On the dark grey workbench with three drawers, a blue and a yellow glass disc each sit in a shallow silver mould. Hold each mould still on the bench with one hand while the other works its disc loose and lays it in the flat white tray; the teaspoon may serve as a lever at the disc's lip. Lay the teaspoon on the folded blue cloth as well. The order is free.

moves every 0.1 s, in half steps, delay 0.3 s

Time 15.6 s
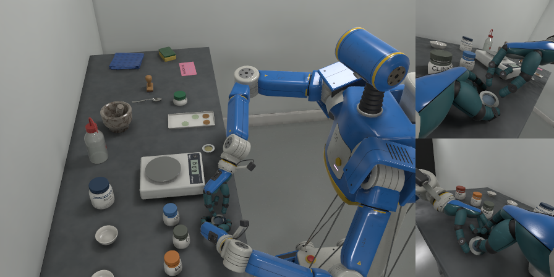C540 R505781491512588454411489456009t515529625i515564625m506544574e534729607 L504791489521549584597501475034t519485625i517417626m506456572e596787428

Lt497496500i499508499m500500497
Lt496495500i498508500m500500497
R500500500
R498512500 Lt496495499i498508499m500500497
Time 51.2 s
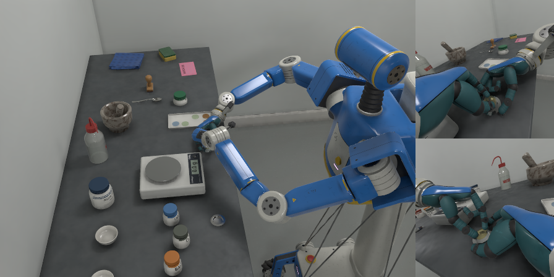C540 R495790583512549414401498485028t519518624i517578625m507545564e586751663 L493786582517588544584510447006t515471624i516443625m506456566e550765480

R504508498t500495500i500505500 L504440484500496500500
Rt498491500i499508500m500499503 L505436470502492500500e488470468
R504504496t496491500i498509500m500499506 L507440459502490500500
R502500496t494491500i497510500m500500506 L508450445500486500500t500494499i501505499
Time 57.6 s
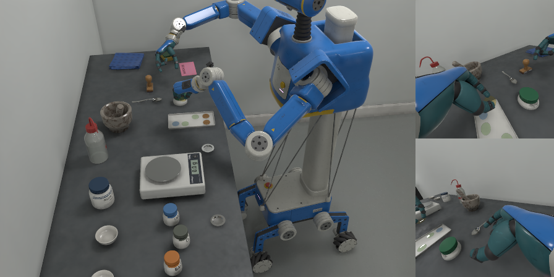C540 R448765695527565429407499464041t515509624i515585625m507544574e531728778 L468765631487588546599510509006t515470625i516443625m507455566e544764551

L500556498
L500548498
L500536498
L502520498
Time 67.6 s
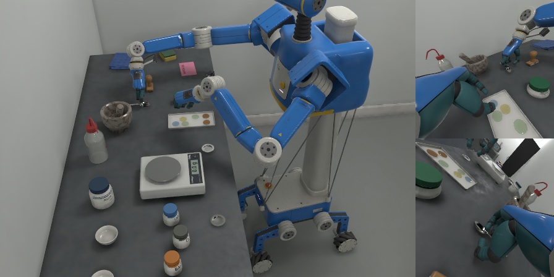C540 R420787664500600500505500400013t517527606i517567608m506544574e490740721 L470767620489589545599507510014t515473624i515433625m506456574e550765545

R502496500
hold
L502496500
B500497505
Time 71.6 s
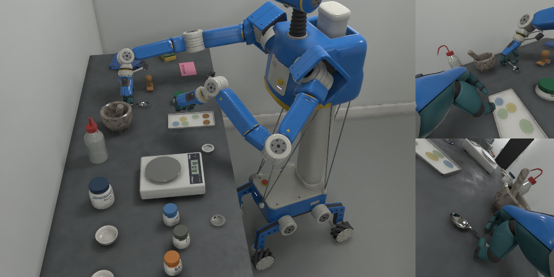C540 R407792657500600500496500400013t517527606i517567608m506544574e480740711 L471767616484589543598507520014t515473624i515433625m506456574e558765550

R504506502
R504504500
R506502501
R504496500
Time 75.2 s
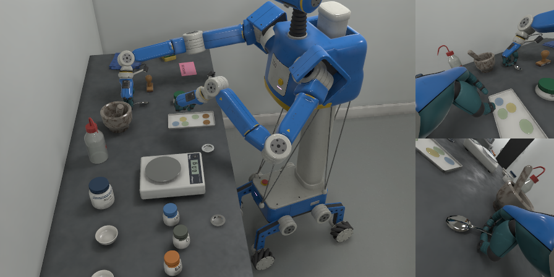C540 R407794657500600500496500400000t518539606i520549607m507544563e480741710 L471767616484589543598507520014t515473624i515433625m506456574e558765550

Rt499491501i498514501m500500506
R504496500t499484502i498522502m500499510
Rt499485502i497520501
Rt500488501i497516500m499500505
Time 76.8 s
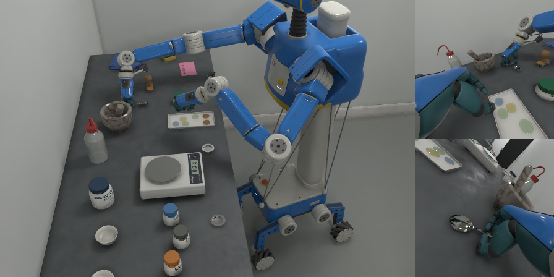C540 R407794657500600500496500400009t517531604i518566606m506544572e480741710 L471767616484589543598507520014t515473624i515433625m506456574e558765550

R506498501m500500501
hold
hold
hold
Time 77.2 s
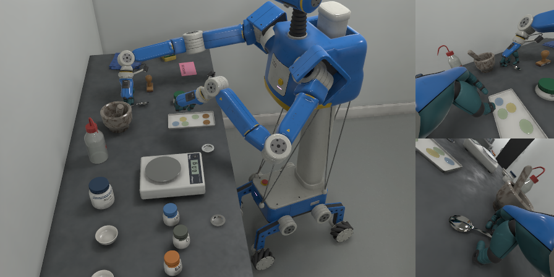C540 R407794657500600500496500400022t516521607i517572607m506544574e480741711 L471767616484589543598507520014t515473624i515433625m506456574e558765550

R502496500t501505500i501496500
R500494498i501495500
R498494498
R498494496i500497500
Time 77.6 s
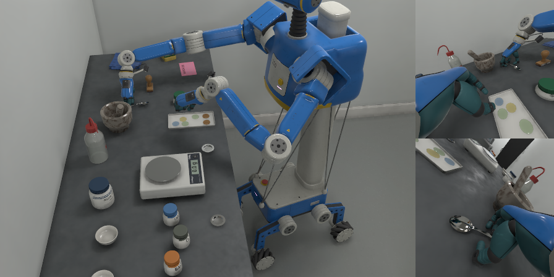C540 R407794657500600500496500400021t517522607i517572608m506544574e480741711 L471767616484589543598507520014t515473624i515433625m506456574e558765550

Rt500501500
Rt500497500
Rt500500499i501497499m500500499
Rt500504500i500495500m500500501
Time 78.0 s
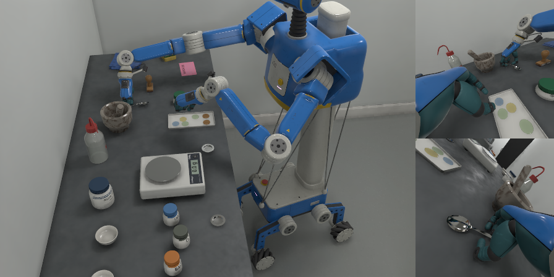C540 R406793656500600500496500400014t517526607i517567608m506544574e480740708 L471767616484589543598507520014t515473624i515433625m506456574e558765550

Ri500495500
Rt500504500i500496500m500500501
Rt500503500i500495500
hold
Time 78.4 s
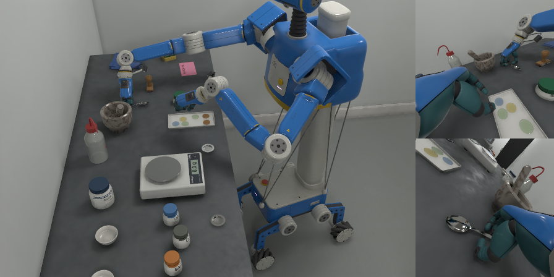C540 R406793656500600500496500400010t517528607i518563608m506543574e480740708 L471767616484589543598507520014t515473624i515433625m506456574e558765550

Rt500503500i500495500
Rt500503500i500495500
Rt500503500i500495500
Rt500503500i500495500
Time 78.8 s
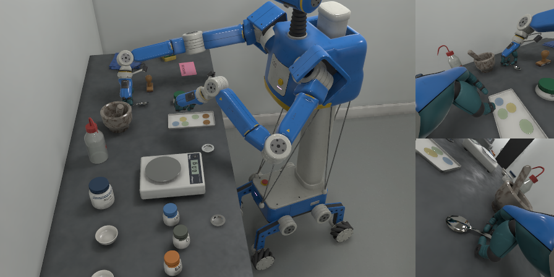C540 R406793656500600500496500400005t517531607i518559608m506543575e480740708 L471767616484589543598507520014t515473624i515433625m506456574e558765550

Rt500503500i500498500
Rt501500499i501499499m500500499
Rt501502497i501497497m500500497
Rt501504497i501495496
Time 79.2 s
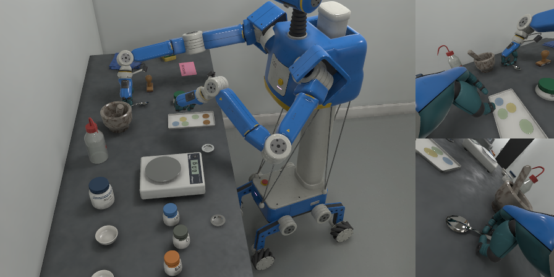C540 R406793656500600500496500400000t517535607i519554609m506543575e480740708 L471767616484589543598507520014t515473624i515433625m506456574e558765550

Rm500500497
Rt500505498i500495498m500500497
Rm500500497
Ri501496499m500500497
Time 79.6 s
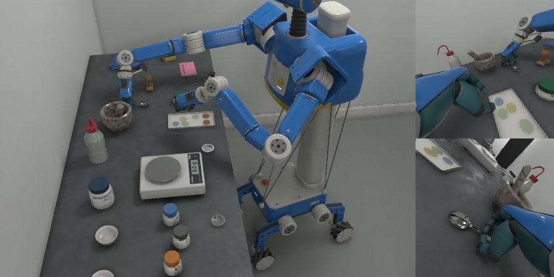C540 R406793656500600500496500400000t518536605i519553606m506544572e480740708 L471767616484589543598507520014t515473624i515433625m506456574e558765550

Rt501504499m500500497
Rt501502500i500498499m500500497
hold
R504494500
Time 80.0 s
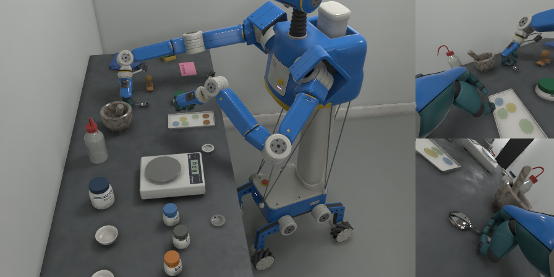C540 R406793656500600500496500400000t517536605i519552607m507544568e480739708 L471767616484589543598507520014t515473624i515433625m506456574e558765550

R504492500
R504486500
R504482500t501504499i501497499m500500501
R506476503t501505498i501496498m500501500
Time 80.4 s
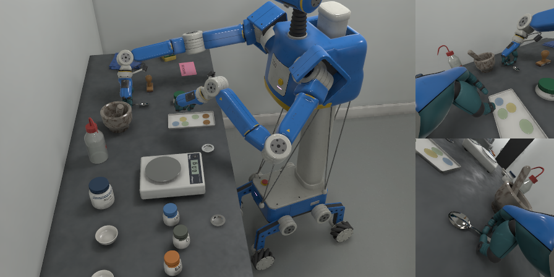C540 R406793656500600500496500400000t517536606i519552607m507544566e480739708 L471767616484589543598507520014t515473624i515433625m506456574e558765550

R507472505
R509466507t500505497i500496498m500501499
R509462507t500506497m500500499
R509464509i501496499m500500498
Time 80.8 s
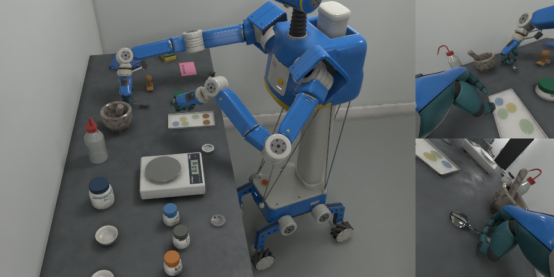C540 R406789656500600500496500400000t518536607i520551607m507544566e480738710 L471767616484589543598507520014t515473624i515433625m506456574e558765550

R507472505
R506482503
hold
R504496500
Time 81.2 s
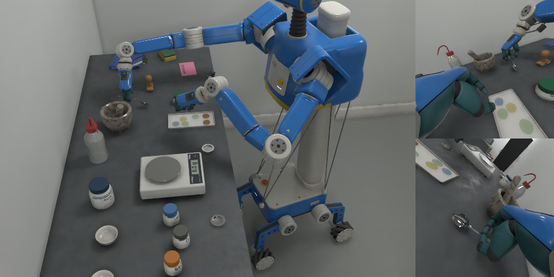C540 R407783658500600500496500400000t518536607i520551607m507545564e480736714 L471767616484589543598507520014t515473624i515433625m506456574e558765550

Rt501507496m500501499
hold
R503490508500504500500
R497476522498510500500
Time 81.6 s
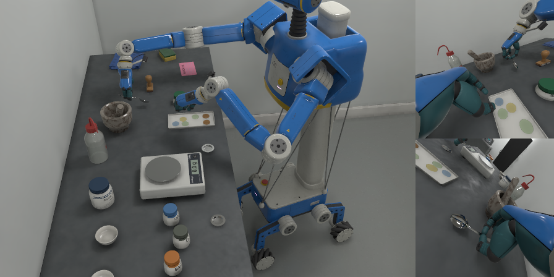C540 R407782658500600500496500400000t518536607i520550607m507545564e480736715 L471767616484589543598507520014t515473624i515433625m506456574e558765550

R492460537494518499500
R490448551492524497500
R489444559492526497500
R487442561492528499500
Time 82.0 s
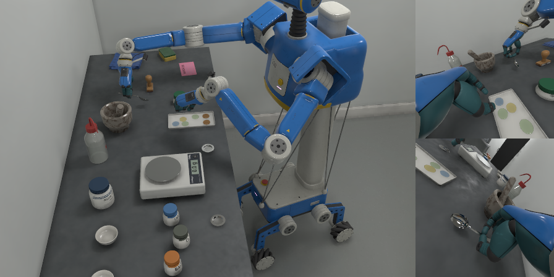C540 R406779660500600499491499400000t518536607i520550607m507546563e480736717 L471767616484589544598507520014t515473624i515433625m506456574e558765550

R489450561492528499500e510484553
R489458561490528499500e512482554
R490468565490528497500e514490550
R490476567492528497500
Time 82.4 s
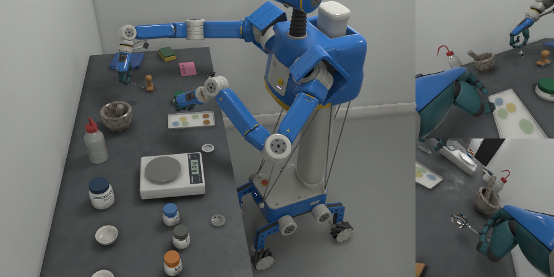C540 R403767673501600493470493405000t518536607i520550607m507546563e482733732 L471767616484589543598507520014t515473624i515433625m506456574e558765550

R492486568492528499500
R492492568492528499500
R494496570492528499500
R494498570492528499500
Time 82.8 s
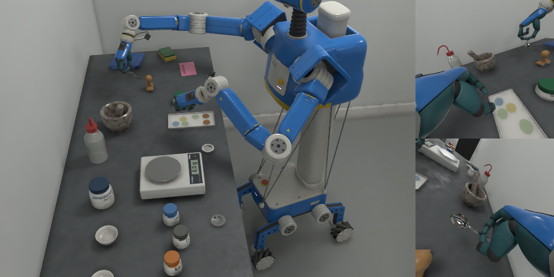C540 R401763685500599487454489412000t518536607i520550607m507546563e484731740 L471767616484589543598507520014t515473624i515433625m506456574e558764550

R494500570492528497500
R494498570492528497500
R494498570492530499500
R494498568492528499500t502508495i500497499
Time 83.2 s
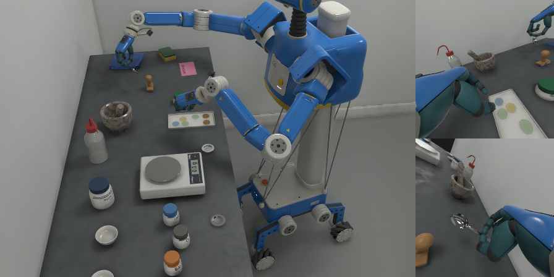C540 R399763700498598482437485424000t518536607i520550607m507546563e490732751 L471767616484589543598507520014t515473624i515433625m506456574e558765550

R494500570492528499500e524490533
R494500568492528499500e521494529
R494504570494528499500e517500524
R494510570492526499500e520502522
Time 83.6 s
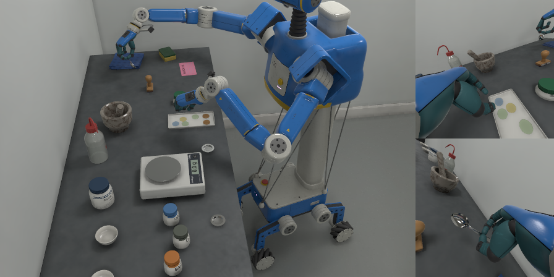C540 R396763714495597477423482439000t518536607i520551607m507546563e495733759 L471767616484589543598507520014t515473624i515433625m506456574e558765550

R494516572492526499500e512504518
R493522574494524497500e515506514
R491526574494524497500e507510507
R489532573494522499500
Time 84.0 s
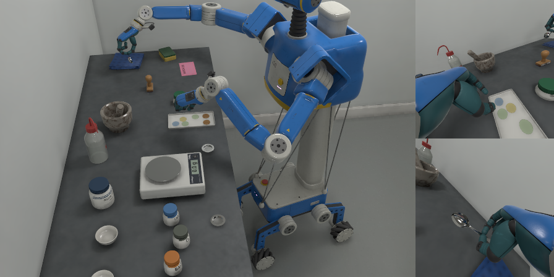C540 R394766730491596472411480459000t518536607i520551607m507546563e501732766 L471767616484589543598507520014t515473624i515433625m506456574e558765550

R490536571494522499500
R491542574496522500500
R492538568496518500500
R494530556496516500500
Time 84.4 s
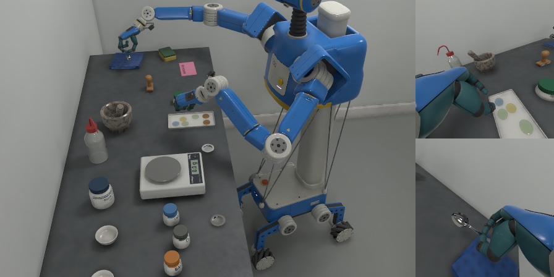C540 R392772744488595470406479472000t518536607i520551607m507546563e502733767 L471767616484589543598507520014t515473624i515433625m506456574e558764550

R498518536498510500500
R500506516500506500500
hold
hold
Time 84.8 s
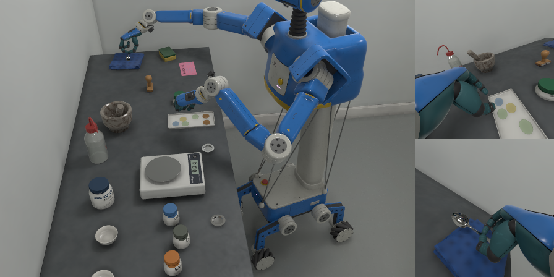C540 R390781757485594468403480486000t518536607i520551607m507546563e501738766 L471767616484589543598507520014t515473624i515433625m506456574e558764550

hold
R504496498
hold
R504498498
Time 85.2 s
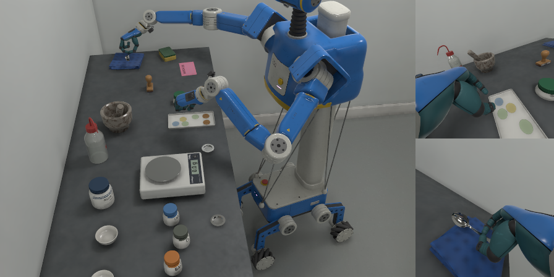C540 R389781758485594469403480487000t518536607i520551607m507546563e501738766 L471767616484589543598507520014t515473624i515433625m506456574e558764550

R502500498
R502504498
R504506498
R504508498
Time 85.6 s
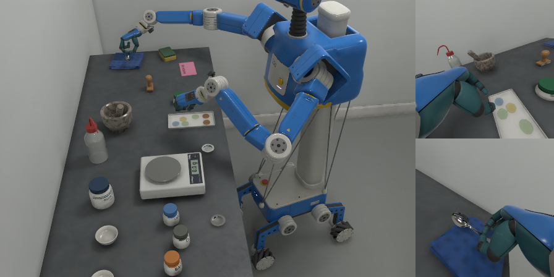C540 R389781758485594469403480487000t518536607i520551607m507546563e501738766 L471767616484589543598507520014t515473624i515433625m506456574e558764550

R504508498
R504508500
R504508498i500498500
R504508498
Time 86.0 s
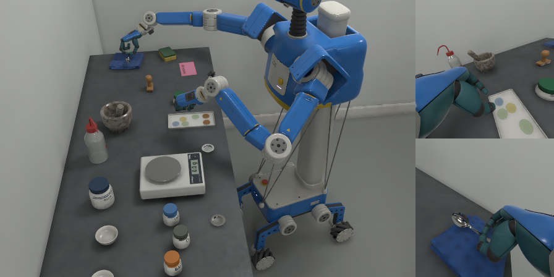C540 R389784758485594469403480487000t518536607i520551607m507546563e501740766 L471767616484589543598507520014t515473624i515433625m506456574e558764550

R504508498
R504506498
R502504498
R502504498
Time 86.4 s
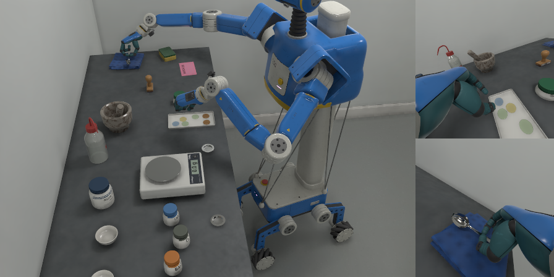C540 R390786758485594469403480486000t518536607i520551608m507546563e501741765 L471767616484589543598507520014t515473624i515433625m506456574e558764550

R504506498
R502496498
R502494498
hold
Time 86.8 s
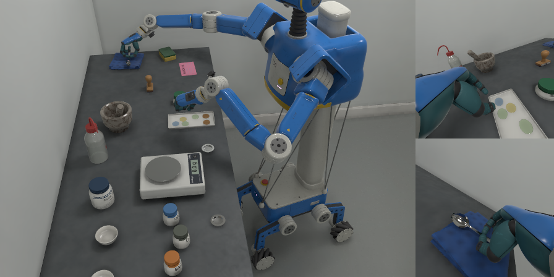C540 R389787758484594469403479487000t518536607i520551608m507546563e501742765 L471767616484589543598507520014t515473624i515433625m506456574e558764550

hold
hold
hold
Ri500497499
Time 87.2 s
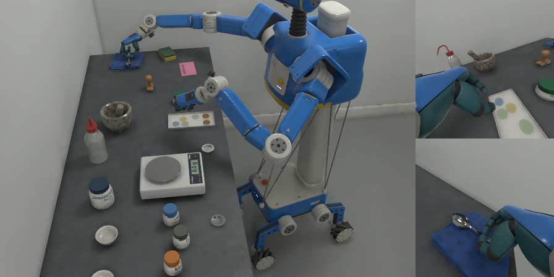C540 R389787758485594469403480487000t518536607i520551608m507546563e501742765 L471767616484589543598507520014t515473624i515433625m506456574e558764550

R504496500t501504498i500498500
Rt500499500i500501500
R504494498t500497500i500502500
Rt500495500i500505500
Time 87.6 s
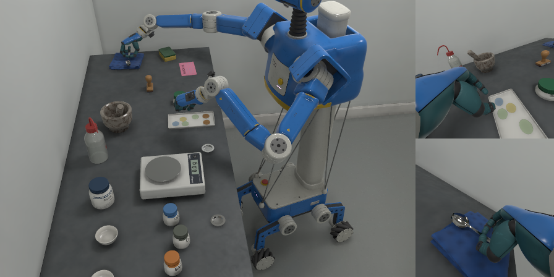C540 R389787758485594469403480487000t518536607i520551608m507546563e501742765 L471767616484589543598507520014t515473624i515433625m506456574e558764550

Rt500489500i499514500m500499503
Rt499493500i498513500m500498507
Rm500498507
Rt499500500m500499507
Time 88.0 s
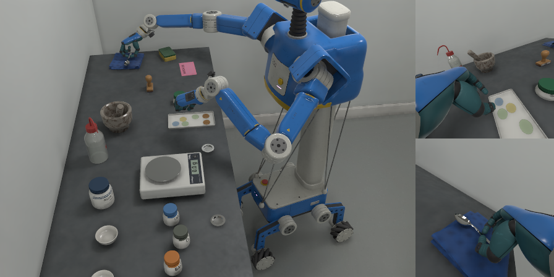C540 R390787758485594469403480487006t518530607i519558608m507545563e501742765 L471767616484589543598507520014t515473624i515433625m506456574e558764550

hold
Rm500500503
R502494498
R502492498
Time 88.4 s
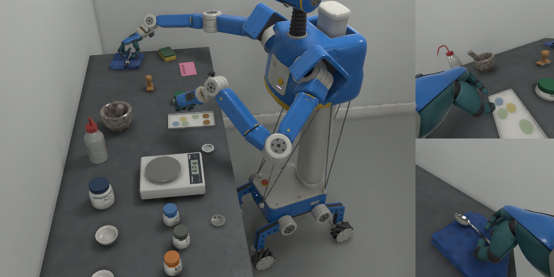C540 R389787758485594469403480487013t517527607i518566608m507543572e501742765 L471767616484589543598507520014t515473624i515433625m506456574e558764550

R504492498
hold
R504490500
R504484498m500500501
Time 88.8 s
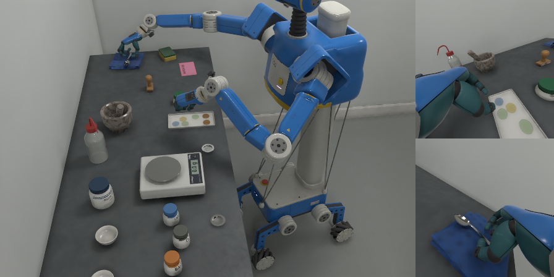C540 R389786758485594469403480486013t517527607i518567608m507543574e501741765 L471767616484589543598507520014t515473624i515433625m506456574e558764550

R504476498
R504470498
R502472498
hold
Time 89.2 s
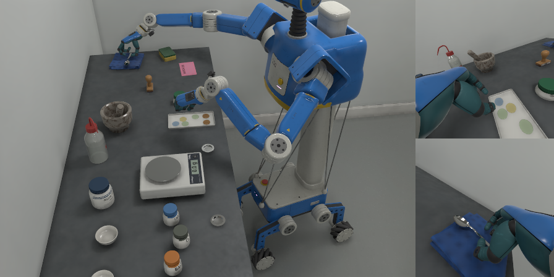C540 R390785758485594469403480487013t517527607i518567608m507543574e501741765 L471767616484589543598507520014t515473624i515433625m506456574e558764550

hold
hold
R504494498
R504494498i499501500
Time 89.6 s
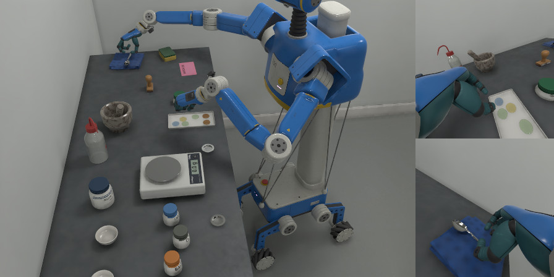C540 R389781758485594469403480486013t517527607i518567608m507543574e501739766 L471767616484589543598507520014t515473624i515433625m506456574e558764550

R504486498t499491500i498510500
R504472498t498491500
R514452504
R527434507t500497500
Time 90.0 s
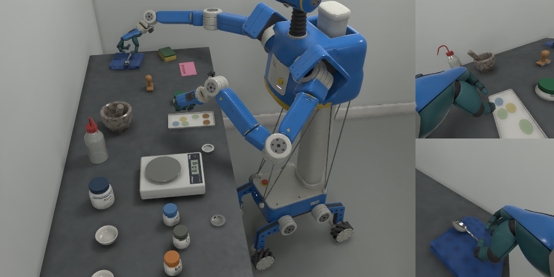C540 R390781758485594469403480487017t517525607i517569608m507543574e501739766 L471767616484589543598507520014t515473624i515433625m506456574e558764550

R541422513
R549422516
R547430515
R539442513
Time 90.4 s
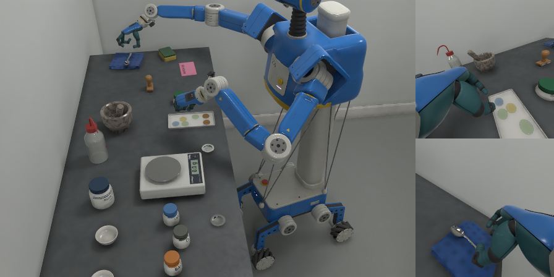C540 R392771759485594469403480487027t516518607i516577608m507543574e504735769 L471767616484589543598507520014t515473624i515433625m506456574e558764550

R525462507
hold
hold
hold
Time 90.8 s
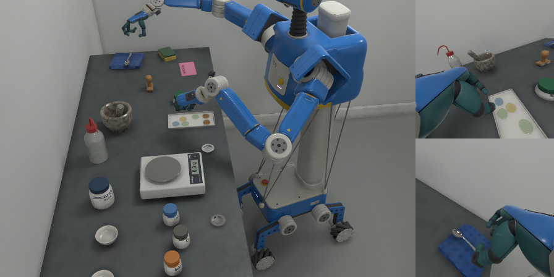C540 R401758763484594469403479487028t516517607i516577608m507543574e514726778 L471767616484589543598507520014t515473624i515433625m506456574e558764550

R504496498
hold
hold
hold
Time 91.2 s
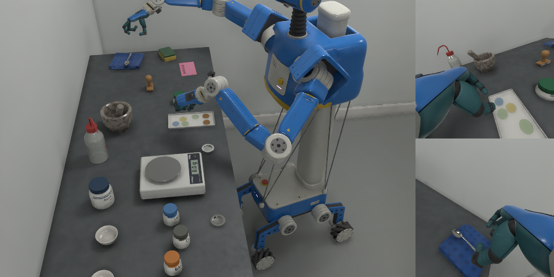C540 R401758763485594469403480487028t516517607i516577608m507543574e514725778 L471767616484589543598507520014t515473624i515433625m506456574e558764550

hold
hold
hold
hold
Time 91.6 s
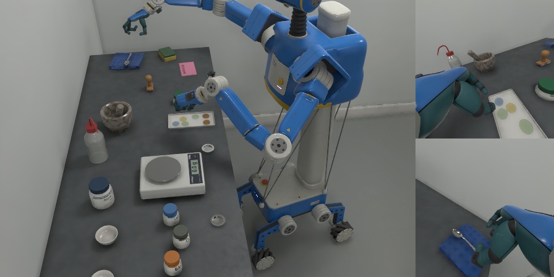C540 R401758763485594469403480487028t516517607i516577608m507543574e514725778 L471767616484589543598507520014t515473624i515433625m506456574e558764550

hold
hold
hold
hold
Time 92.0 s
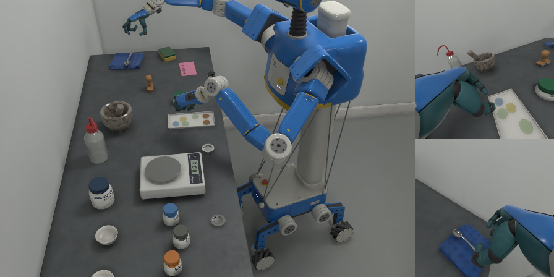C540 R401758763485594469403480487028t516517607i516577608m507543574e514725778 L471767616484589543598507520014t515473624i515433625m506456574e558764550

hold
hold
hold
hold
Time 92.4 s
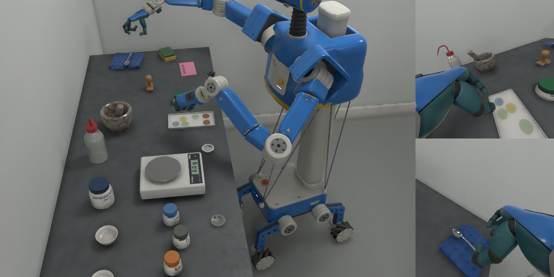C540 R401758763485594469403480487028t516517607i516577608m507543574e514725778 L471767616484589543598507520014t515473624i515433625m506456574e558764550

done
